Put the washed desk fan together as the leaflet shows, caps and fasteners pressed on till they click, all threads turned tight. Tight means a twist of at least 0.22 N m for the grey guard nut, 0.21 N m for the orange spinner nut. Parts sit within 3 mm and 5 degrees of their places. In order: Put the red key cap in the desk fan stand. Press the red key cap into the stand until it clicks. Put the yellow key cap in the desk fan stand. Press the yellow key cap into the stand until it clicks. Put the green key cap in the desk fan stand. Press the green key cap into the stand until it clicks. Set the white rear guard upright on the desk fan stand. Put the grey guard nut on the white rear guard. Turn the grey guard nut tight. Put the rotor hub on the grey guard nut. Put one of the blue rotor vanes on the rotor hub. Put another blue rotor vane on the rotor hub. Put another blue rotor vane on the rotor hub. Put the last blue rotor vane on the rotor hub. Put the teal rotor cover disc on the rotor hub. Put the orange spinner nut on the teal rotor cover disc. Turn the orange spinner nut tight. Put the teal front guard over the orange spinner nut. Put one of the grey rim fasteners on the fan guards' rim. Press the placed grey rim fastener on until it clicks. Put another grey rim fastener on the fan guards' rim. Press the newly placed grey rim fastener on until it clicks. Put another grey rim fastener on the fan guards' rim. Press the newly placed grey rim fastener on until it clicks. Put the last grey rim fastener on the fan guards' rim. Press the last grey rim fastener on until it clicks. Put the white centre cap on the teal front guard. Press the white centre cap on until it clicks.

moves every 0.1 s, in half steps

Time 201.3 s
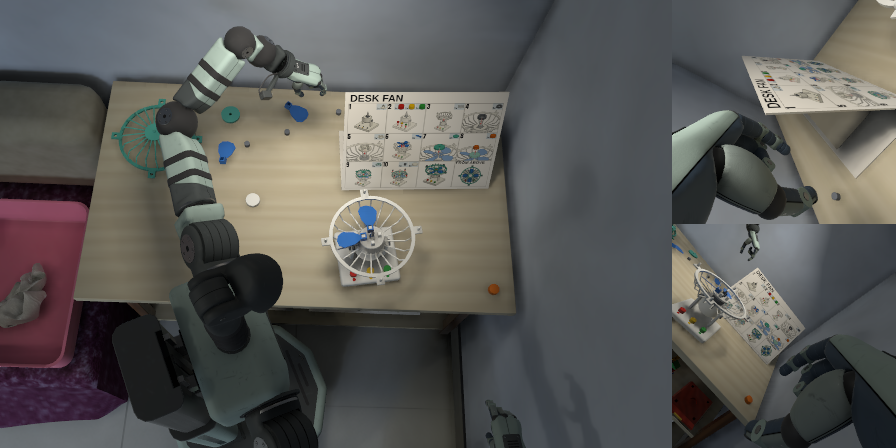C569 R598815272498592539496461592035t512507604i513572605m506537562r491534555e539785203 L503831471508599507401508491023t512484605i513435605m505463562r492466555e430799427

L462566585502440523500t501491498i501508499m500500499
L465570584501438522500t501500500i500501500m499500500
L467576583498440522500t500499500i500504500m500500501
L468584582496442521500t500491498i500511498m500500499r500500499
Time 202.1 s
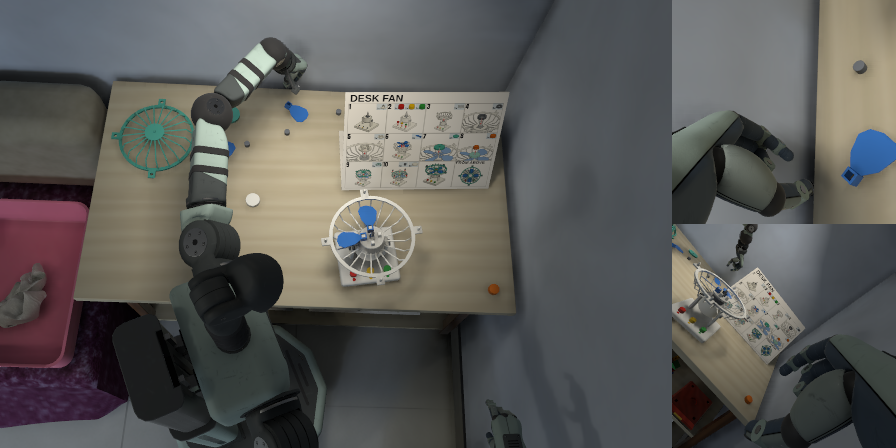C569 R598815272498592539496461592035t512507604i513572605m506537562r491534555e539785203 L491867501477597493438480424014t513479604i513441605m506464562r492466556e449795430

L507566511497478505500
L507544500498486503500
L506526494499492502500
L506514494500496500500
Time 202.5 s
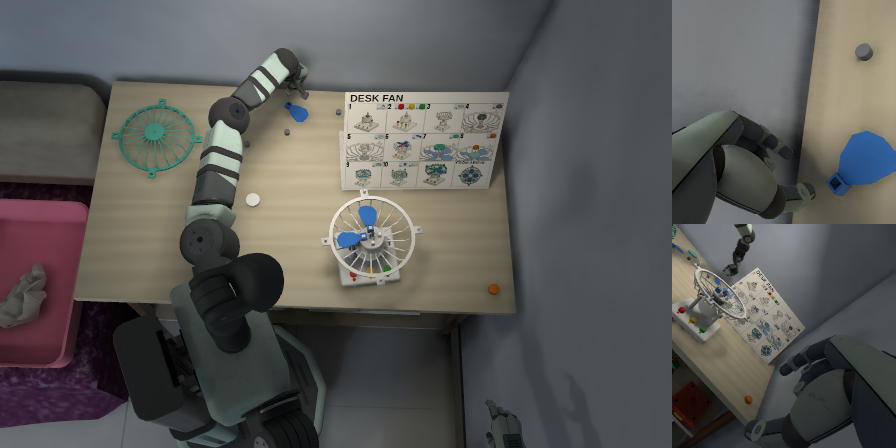C569 R598815272498592539496461592035t512507604i513572605m506537562r491534555e539785203 L492875501476596489446478419017t513481604i513440605m505463563r492466556e458799431

L504508493500498500500
hold
L499500497
hold
hold
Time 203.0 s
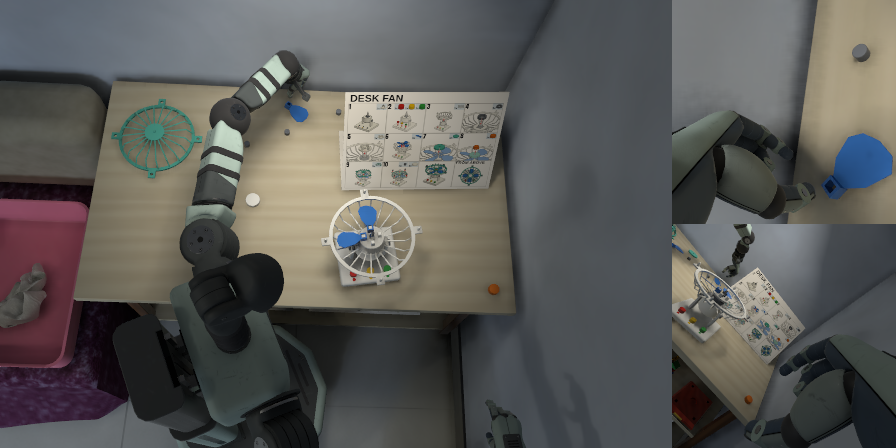C569 R598815272498592539496461592035t512507604i513572605m506537562r491534555e539785203 L493876501476596489446477419017t513481604i513440605m505463563r492466556e459800431

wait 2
L499496497
hold
L497496498
hold
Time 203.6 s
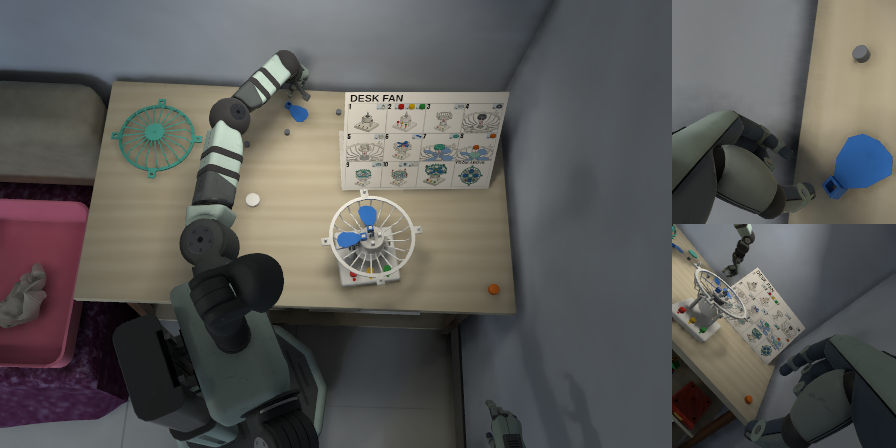C569 R598815272498592539496461592035t512507604i513572605m506537562r491534555e539785203 L493876501476596489446477419017t513481604i513440605m505463563r492466556e459800431

hold
hold
L490520489500498500500
L481540481502496501500
L478546482503496499500
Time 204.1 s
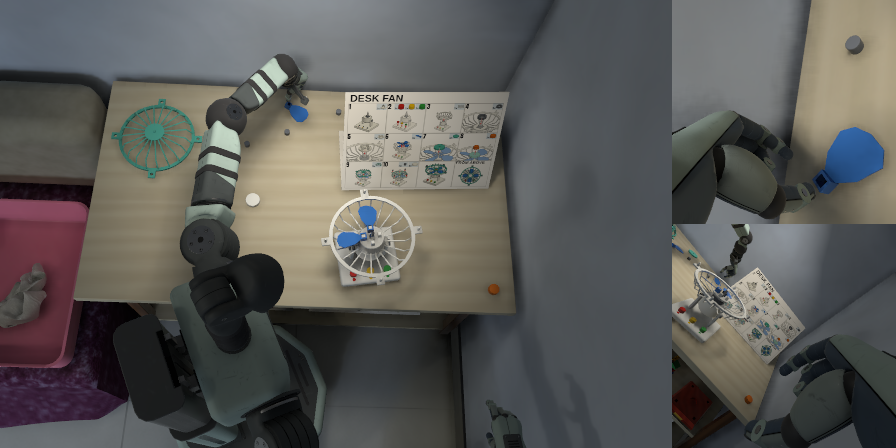C569 R598815272498592539496461592035t512507604i513572605m506537562r491534555e539785203 L491880499475596489447477418017t513481604i513440605m505463563r492466556e455801431

L482542487t500498500i500501500e477524502
L487534490t500495500i500504500
L491522495
L498510496t500496500i500504500
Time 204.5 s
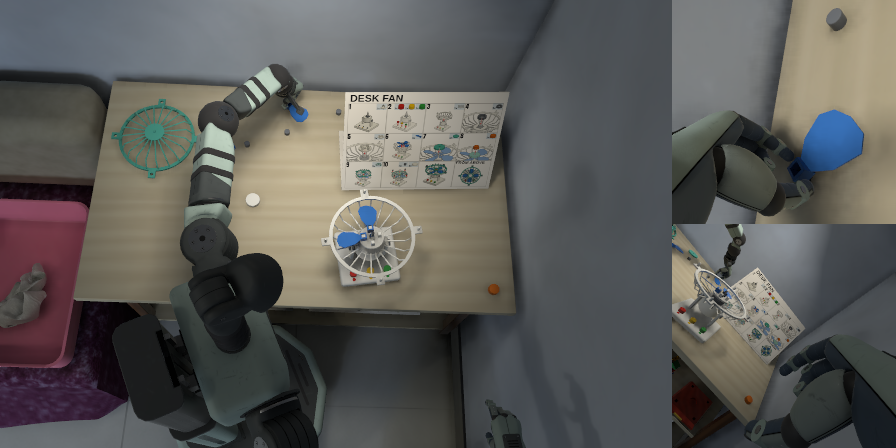C569 R598815272498592539496461592035t512507604i513572605m506537562r491534555e539785203 L488888497476597490448478417012t513478604i513443605m505463563r492466556e452804431

Lt500496500i500505500
hold
Lt500497500i500505500
Lt499497500i500505500
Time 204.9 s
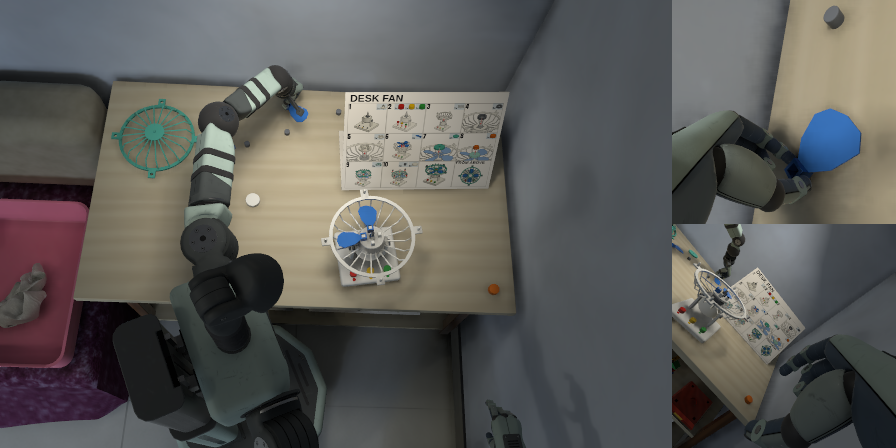C569 R598815272498592539496461592035t512507604i513572605m506537562r491534555e539785203 L488888497476597490448478417007t513474604i513447605m505463563r492466556e452804431

L498498499t499500500i500501500
Lt500496499i500505498m500500499r500500499
Lt501491497i501508497m500500497r500500497
Lt502489497i502510497
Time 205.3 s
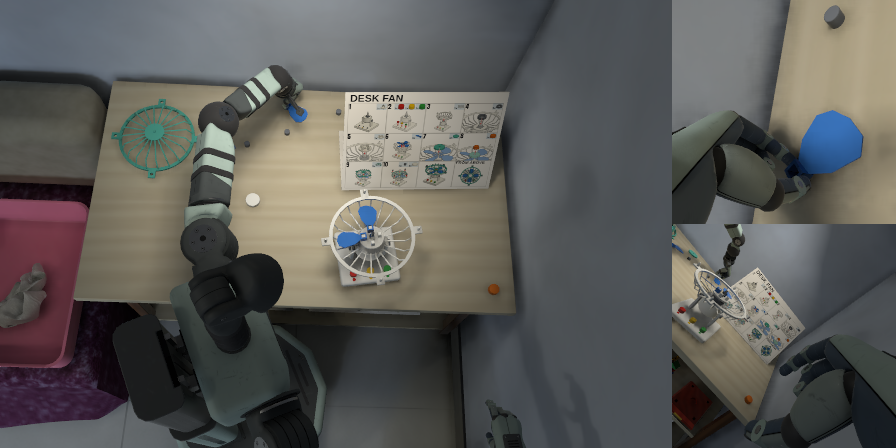C569 R598815272498592539496461592035t512507604i513572605m506537562r491534555e539785203 L488888497476597490448478417005t512474604i513449605m505463562r492466555e452804431

Lm500500497
L498494499t501490497m500500497r500500498
L493474496i501510497r500500498
L487452487500504500500m500500497r500500498
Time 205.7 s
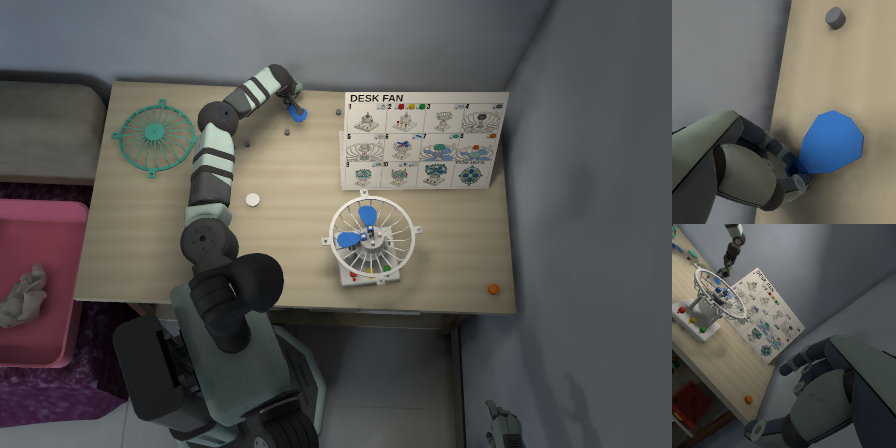C569 R598815272498592539496461592035t512507604i513572605m506537562r491534555e539785203 L488886497476597490448478418004t513473604i513449605m505463558r492466552e451804431

L471438459499512497500
L461436426500522496500m500500497r500500498
L470436404500530496500
L491436393500536496500
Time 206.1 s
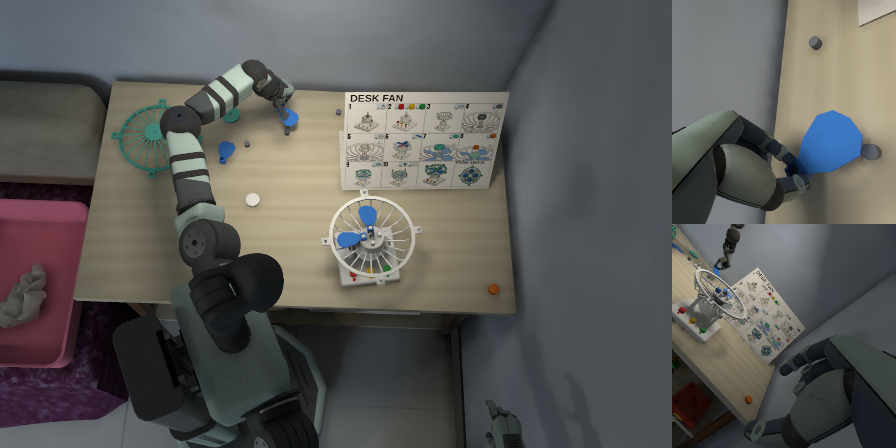C569 R598814272498592539496461592035t512507604i513572605m506537562r491534555e539785203 L482873484478597494436481426004t513473604i513449605m506463555r492466550e428806427

L512438390500540496500m500499498r500499498
L523442390499542494500e460520480
L532446391498542496500e479502489
L537448391496544495500e489492495
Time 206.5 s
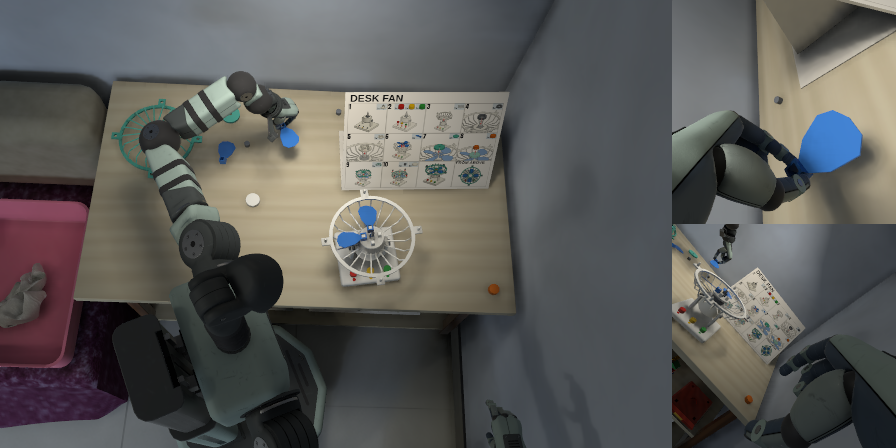C569 R598815272498592539496461592035t512507604i513572605m506537562r491534555e540785203 L487861462480598501416484448005t513473604i513449605m506462553r492465548e418812422

L545450394496544495500r500499499
L551452395496546495500
L559452397494546494500
L566454400494544494500
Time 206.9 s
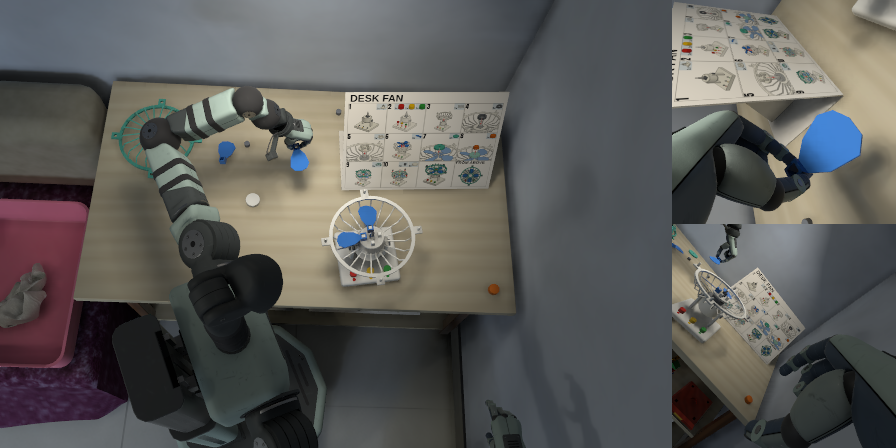C569 R598815271498592539496461592035t512507604i513572605m506537562r491534555e540785203 L496852443485599505404487474005t513473604i513449605m506462553r492464547e420809423

L572456406494542494500
L580458413496538495500
L589462428495534497500
L592468446495530497500
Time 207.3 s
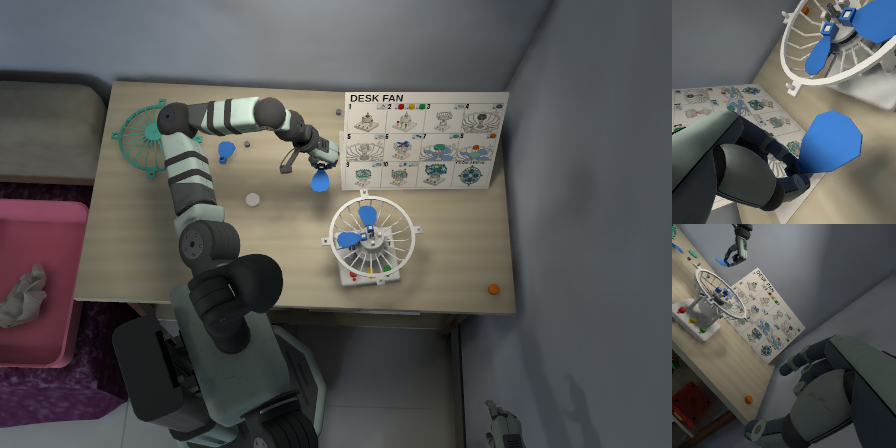C569 R598815271498592539496461592035t512507604i513572605m506537562r491534555e540785203 L515842423490599506401490506005t513473604i513449605m506462553r492464547e433799428

L580480474497524498500
L560490497498516496500
L532496506
hold
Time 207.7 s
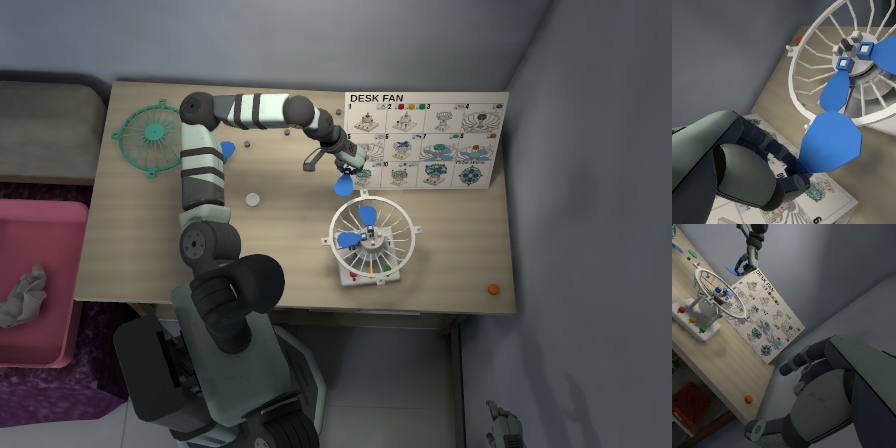C569 R598815271498592539496461592035t512507604i513572605m506537562r491534555e539785203 L528840420492600505402491518005t513473604i513449605m506462553r492464547e444792429

hold
hold
hold
hold
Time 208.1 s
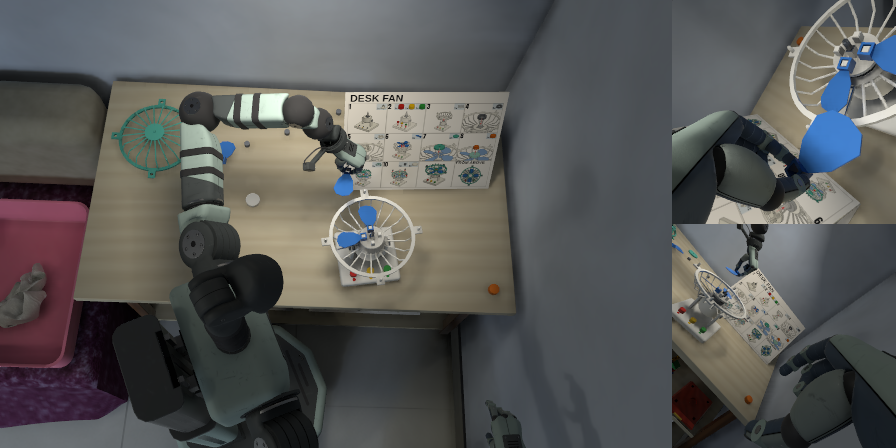C569 R598815271498592539496461592035t512507604i513572605m506537562r491534555e539785203 L528840420492600505402492518005t513473604i513449605m506462553r492464547e444792429

hold
L497500501
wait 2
B500500504
B500499516
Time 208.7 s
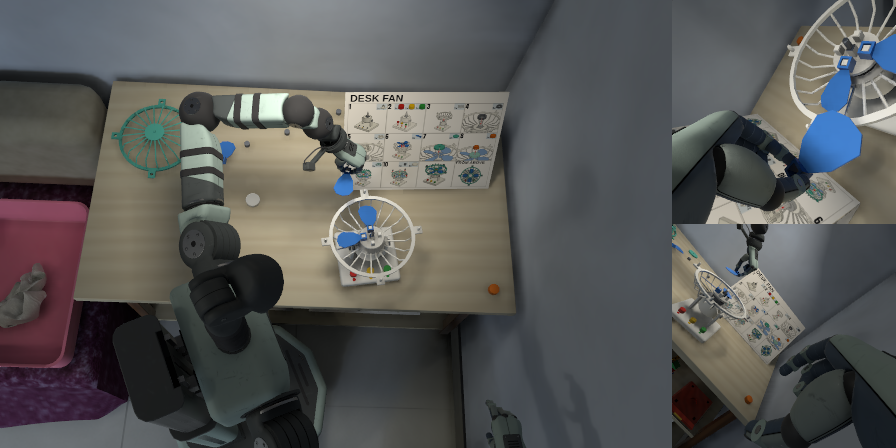C569 R598815272498592539495461592035t512507604i513572605m506537562r491534555e540785203 L528840420492600505402492518005t513473604i513449605m506462553r492464547e443792429

B499498533
B499497549
B499496560
B499495567
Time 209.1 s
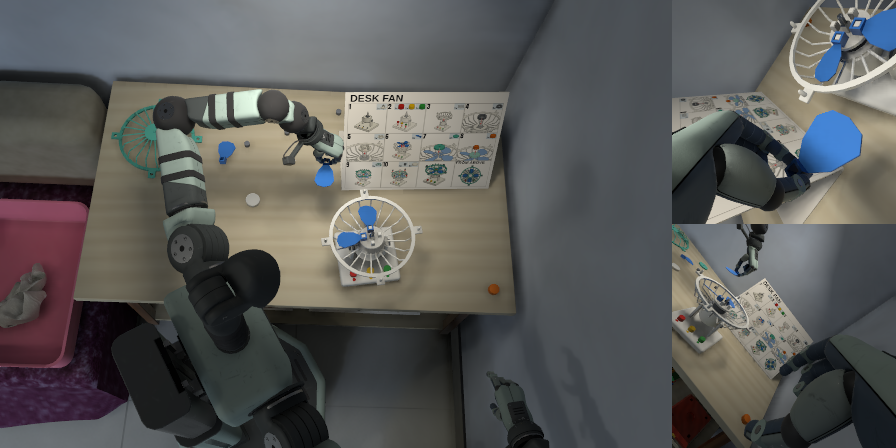C569 R601815286494592539486461591035t512507604i513572605m506537562r491534555e552785213 L515840426492600504401492507005t513473604i513449605m506462553r492464547e427792425

B498495569
B498496565
B499496556
B499497543
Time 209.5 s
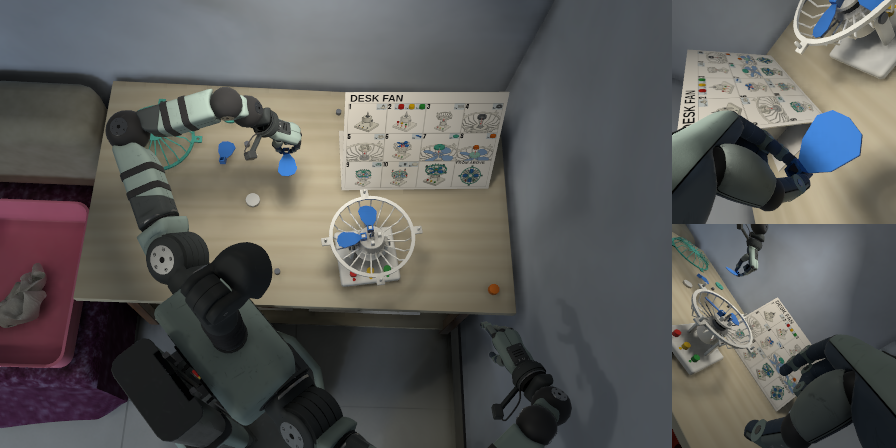C569 R601815314486592536467461586035t512507604i513572605m506537562r491534555e567785230 L487840433491600502401492486005t513473604i513449605m506462553r492464547e404793415

B500498527
hold
hold
hold
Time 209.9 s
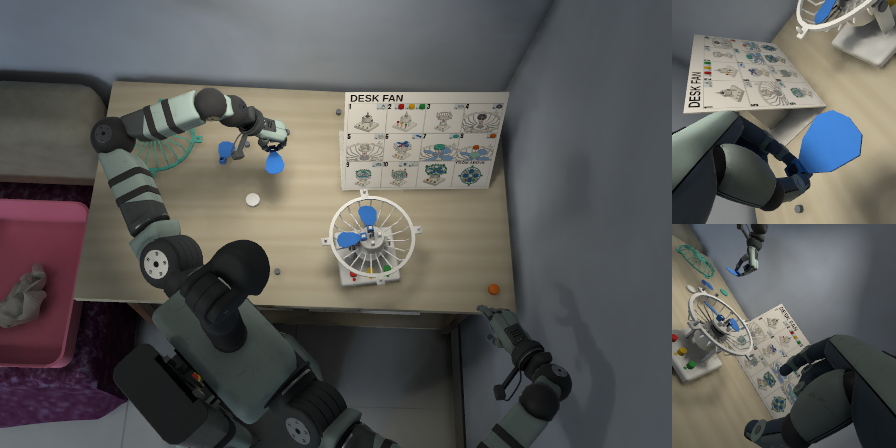C569 R600815321484592536463461584035t512507604i513572605m506537562r491534555e571785235 L481840434491600502402492481005t513473604i513449605m506462553r492464547e399792412

hold
hold
hold
hold
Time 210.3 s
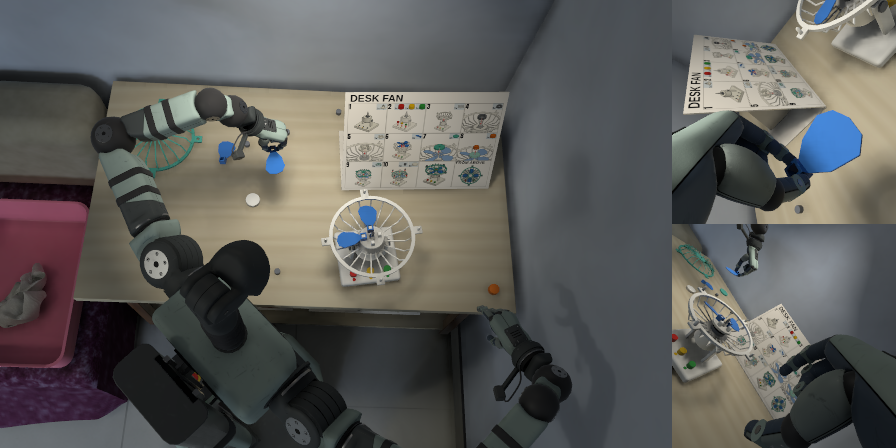C569 R600815320484592536463461584035t512507604i513572605m506537562r491534555e571785235 L481840434491600502402492482005t513473604i513449605m506462553r492464547e399792412

L525494475
L554490451
L578486431
L590486419
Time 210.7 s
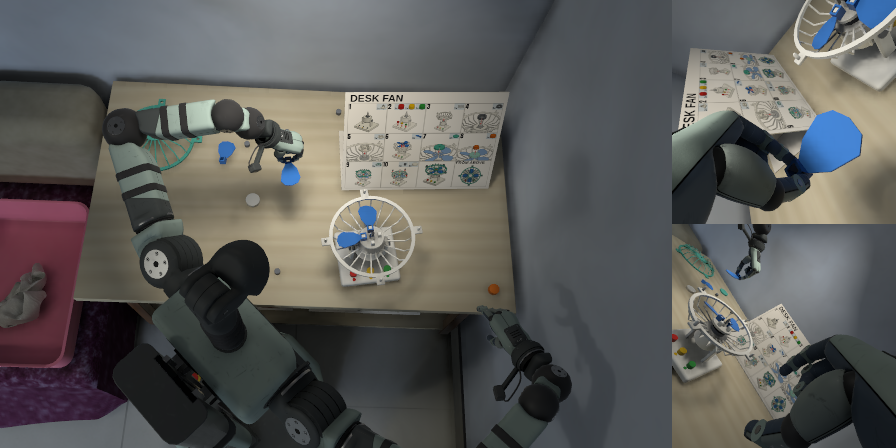C569 R600815320484592536463461584035t512507604i513572605m506537562r491534555e571785235 L494838423491600502402492482005t513473604i513449605m506462553r492464547e406788414

L597488412
L597490412e606456511
L597490412e613460504
L595492411e619464494
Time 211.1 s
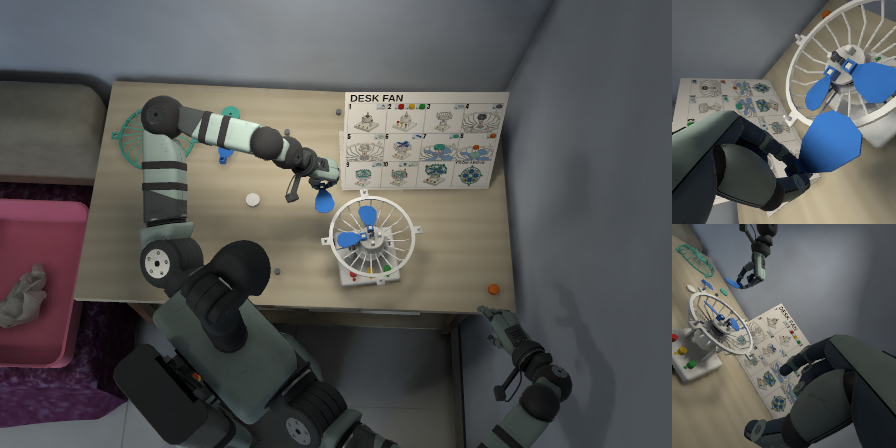C569 R601815320484592536463461584035t512507604i513572605m506537562r491534555e571785235 L515836405491600502402491481005t513473604i513449605m506462553r492464547e428778417

L595494411e621466483
L596498413e623472472
L595504415e621480464
L588512418e613490457
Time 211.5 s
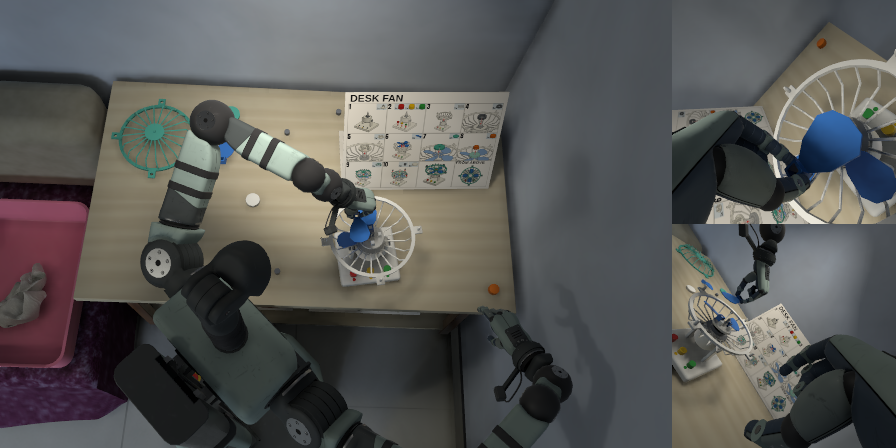C569 R601815320484592536463461584035t512507604i513572605m506537562r491534555e570785235 L536836387491600502402491481005t513473604i513449605m506462553r492464547e454772411

L571518434e592500461
L551522452
L530522471
L513520487
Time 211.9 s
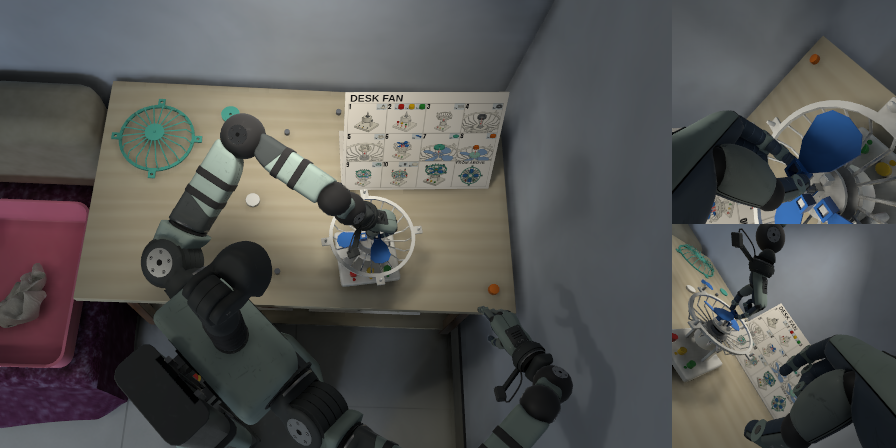C569 R601815320484592536463461584035t512507604i513572605m506537562r491534555e570785235 L546841378491600502402491481005t513473604i513449605m506462553r492464547e469772404

L503516495
L499510497
L498504499
hold
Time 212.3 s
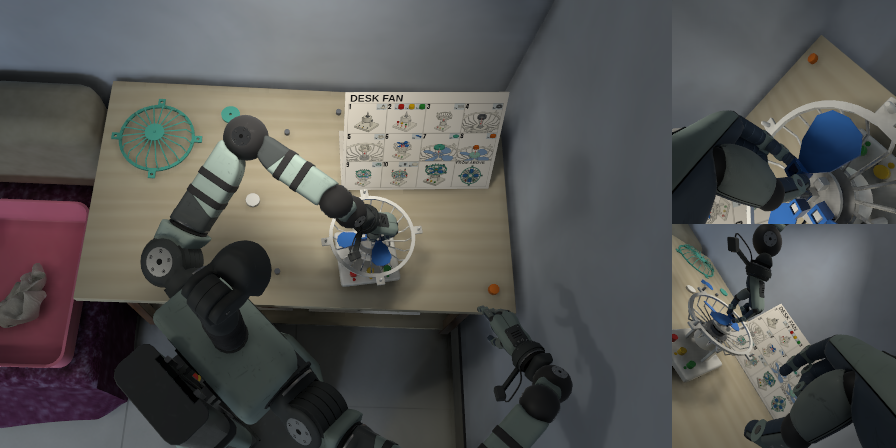C569 R601815320484592536463461584035t512507604i513572605m506537562r491534555e570785235 L547843377491600502402491481005t513473604i513449605m506462553r492464547e471773404

hold
hold
hold
L496498500
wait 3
L491502504495502490500
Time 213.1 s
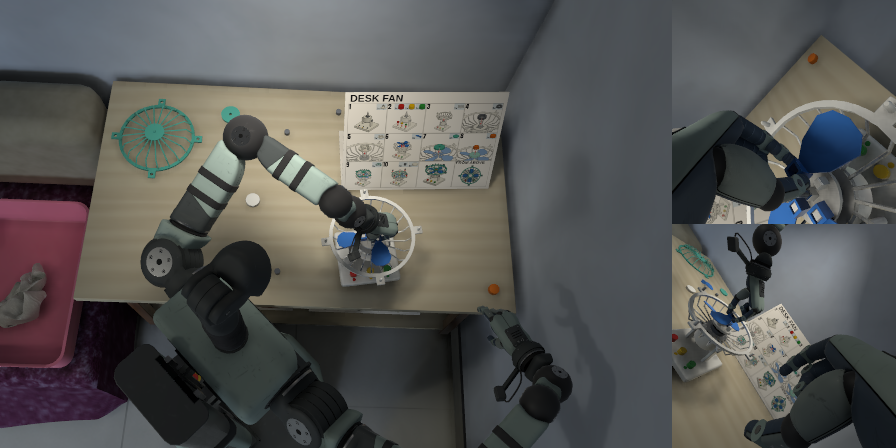C569 R601815320484592536463461584035t512507604i513572605m506537562r491534555e570785235 L547843377492600502402492482005t513473604i513449605m506462553r492464547e471773404

L484506507490504482500
L480510509489506479500
L482510506491506480500
L488510504492504483500
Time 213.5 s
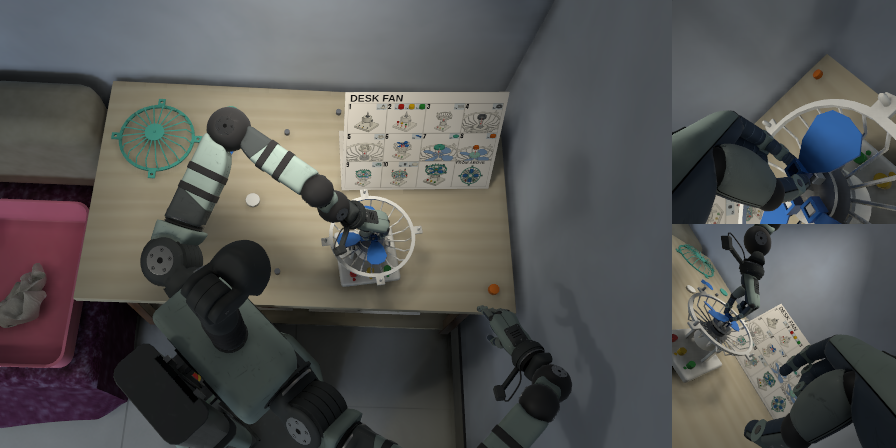C569 R600815320484592536463461584035t512507604i513572605m506537562r491534555e570785235 L544845378506600495401505485005t513473604i513449605m506462553r492464547e462779412

L491508504492502486500
L493508500495502492500
L496506500
L497504501
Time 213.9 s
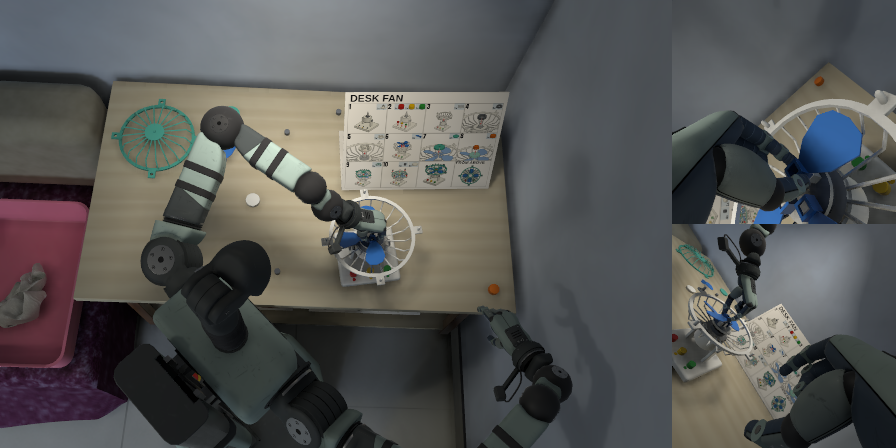C569 R601815320484592536463461584035t512507604i513572605m506537562r491534555e570785235 L543847378511599492401510486005t513473604i513449605m506462553r492464547e458782415

L497506501
L498510499
L499514497502500501500
L502520497507500511500e533504488
